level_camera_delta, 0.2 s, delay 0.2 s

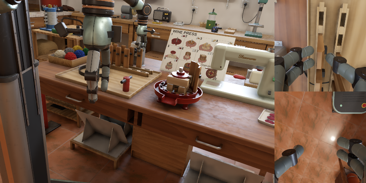R -72 191 426, -1 100 -9, 1 9 100, 54, tips 0 -36 145, 12 35 146, -12 35 146. L 43 317 1370, 0 100 0, -45 0 -89, 18, tips 0 18 146, 12 -18 146, -12 -17 146. Base. Camera 470, 3 41 91, 100 -8 0

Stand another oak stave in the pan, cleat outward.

R500500500500500500501t500500500i500500500m500500500 L499511500500500500489t500496500i500507500m500504500 B500500500
